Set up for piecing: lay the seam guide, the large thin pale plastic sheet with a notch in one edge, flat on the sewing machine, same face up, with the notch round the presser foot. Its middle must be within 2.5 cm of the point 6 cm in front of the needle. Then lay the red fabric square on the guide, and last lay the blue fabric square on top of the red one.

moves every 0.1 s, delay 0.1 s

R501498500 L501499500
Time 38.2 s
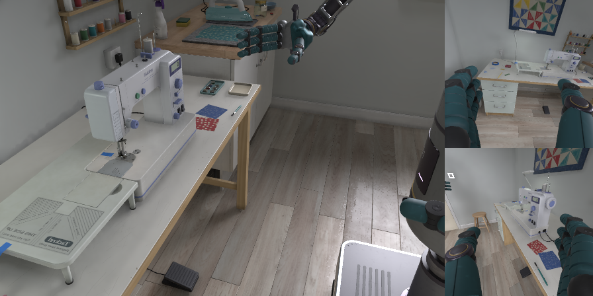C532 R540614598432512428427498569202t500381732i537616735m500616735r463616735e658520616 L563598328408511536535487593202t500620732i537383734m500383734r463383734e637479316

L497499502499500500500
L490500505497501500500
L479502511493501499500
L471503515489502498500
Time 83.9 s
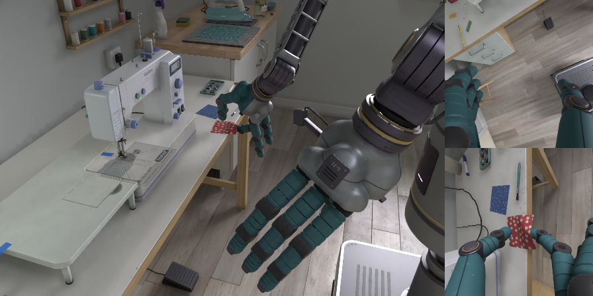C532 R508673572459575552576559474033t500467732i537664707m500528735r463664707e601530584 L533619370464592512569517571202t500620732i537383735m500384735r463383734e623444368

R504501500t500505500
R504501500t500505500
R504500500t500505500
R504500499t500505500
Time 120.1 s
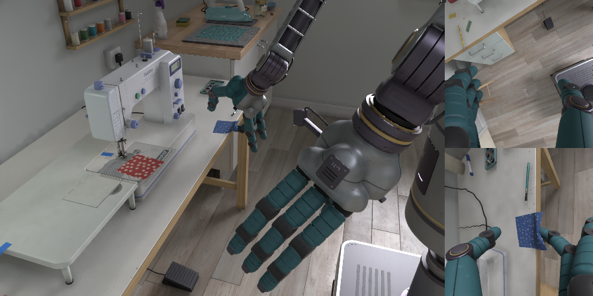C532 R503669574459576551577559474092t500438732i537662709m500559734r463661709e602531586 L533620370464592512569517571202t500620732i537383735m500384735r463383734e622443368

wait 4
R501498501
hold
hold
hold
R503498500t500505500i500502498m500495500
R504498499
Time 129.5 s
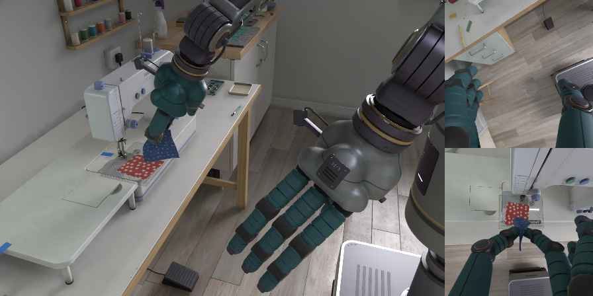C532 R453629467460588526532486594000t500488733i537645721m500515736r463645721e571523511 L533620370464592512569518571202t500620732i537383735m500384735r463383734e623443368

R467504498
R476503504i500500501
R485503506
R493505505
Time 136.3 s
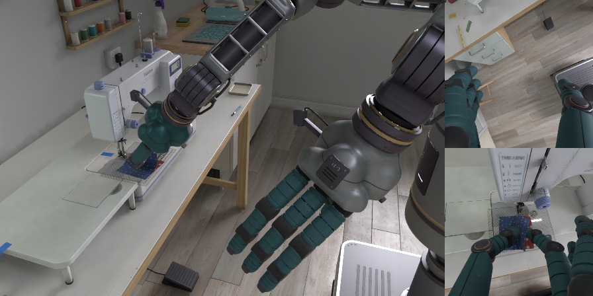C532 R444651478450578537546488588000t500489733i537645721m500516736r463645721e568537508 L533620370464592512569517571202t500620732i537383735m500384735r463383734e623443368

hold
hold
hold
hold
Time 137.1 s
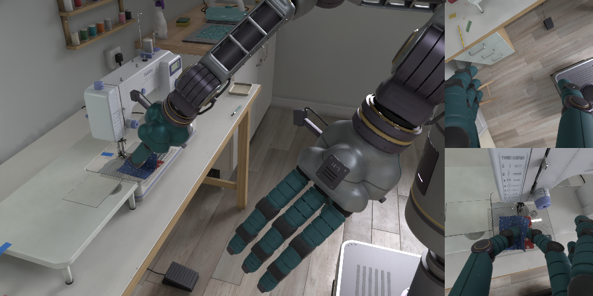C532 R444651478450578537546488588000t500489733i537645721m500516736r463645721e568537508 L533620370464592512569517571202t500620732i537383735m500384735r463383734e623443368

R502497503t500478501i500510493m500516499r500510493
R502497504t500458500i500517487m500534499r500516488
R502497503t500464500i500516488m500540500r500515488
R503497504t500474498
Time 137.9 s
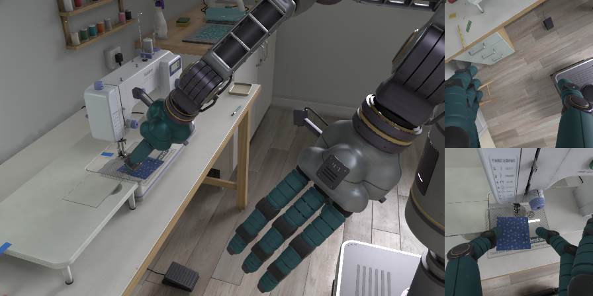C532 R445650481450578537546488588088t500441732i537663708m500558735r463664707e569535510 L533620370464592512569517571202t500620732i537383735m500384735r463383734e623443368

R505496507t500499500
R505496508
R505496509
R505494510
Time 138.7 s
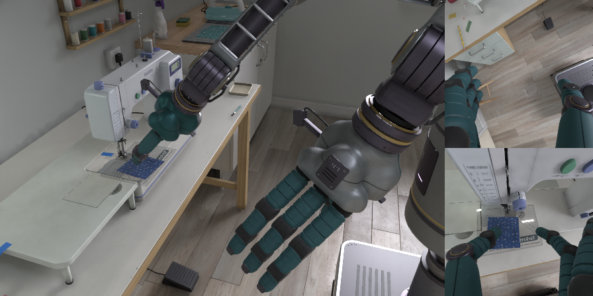C532 R451645488449578537546488588090t500440732i537663708m500558735r463664707e571526520 L533620370464592512569517571202t500620732i537383735m500384735r463383734e623443368

R536473508499500498500
R543472508497498497500
R546473509496497495500
R547474512495497494500e522470539
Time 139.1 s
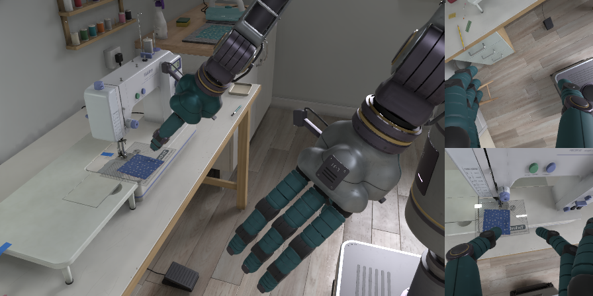C532 R465636490448579534544490589090t500440732i537663708m500558735r463664707e576514529 L533620370464593513569517571202t500620732i537383735m500384735r463383734e623443368

R547477514494497493500e524475542
R547479517493496493500
R546480520493496493500
R545482524494496493500
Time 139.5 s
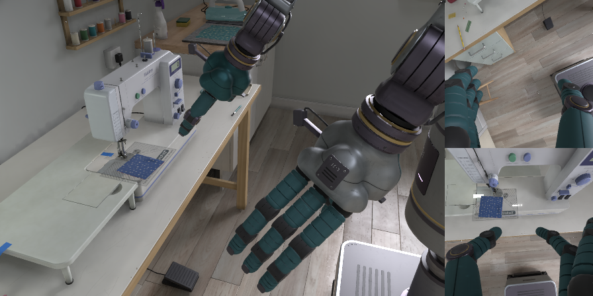C532 R484627495451584524537495593090t500440732i537663708m500558735r463664707e587500547 L533620370464593512569517571202t500620732i537383735m500384735r463383734e622443368

R542484527495497493500
R536487527496498494500
R529489524497499496500
R521493518
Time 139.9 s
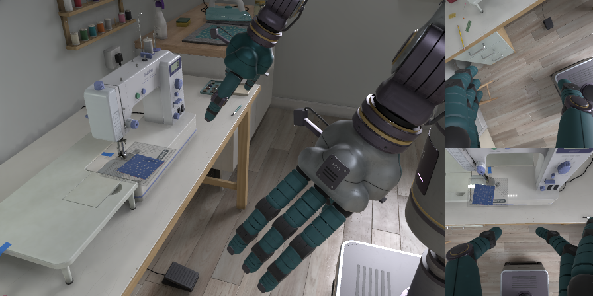C532 R501621506455588515532500595090t500440732i537663708m500558735r463664707e605488564 L533620370464593512569517571202t500620732i537383735m500384735r463383734e622443368

R514496513e510498511
R507497506500500498500 L501498500
R503498503
hold
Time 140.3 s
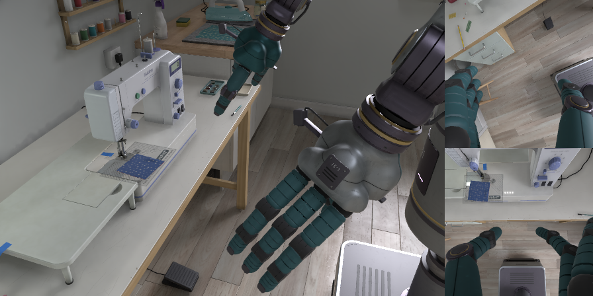C532 R504620509456589515532500595090t500440732i537663708m500558735r463664707e608487567 L533620370464592512569517571202t500620732i537383735m500384735r463383734e622443368

hold
hold
R502499501
hold
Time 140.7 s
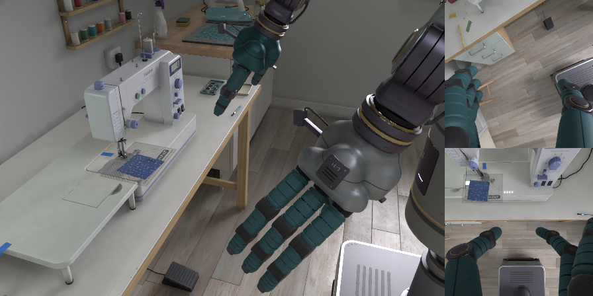C532 R504620509457589515532500595090t500440732i537663708m500558735r463664707e608487567 L533620370464592512569517571202t500620732i537383735m500384735r463383734e622443368

L501498501
hold
hold
hold
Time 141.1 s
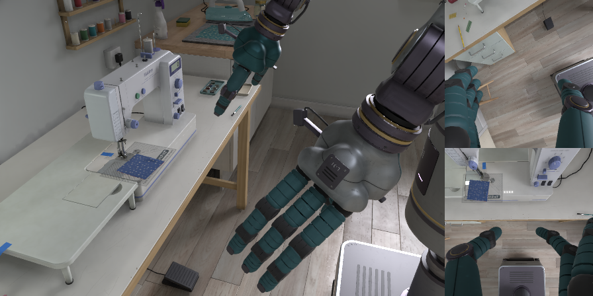C532 R504620509457589515532500595090t500440732i537663708m500558735r463664707e608487567 L533620370464592512569517571202t500620732i537383735m500384735r463383734e622443368

hold
hold
hold
hold
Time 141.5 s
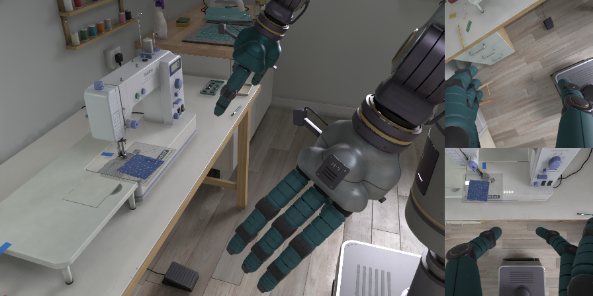C532 R504620509457589515532500595090t500440732i537663708m500558735r463664707e608487567 L533620370464592512569517571202t500620732i537383735m500384735r463383734e622443368

done
